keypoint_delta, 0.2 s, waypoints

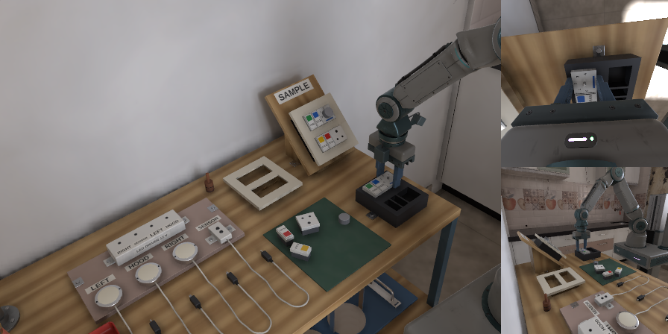R 285 832 993, 1 100 1, 59 1 -81, 44. Base. Camera 886, -6 61 79, 100 9 0

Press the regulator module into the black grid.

R500511501505501488493500507 B500500500
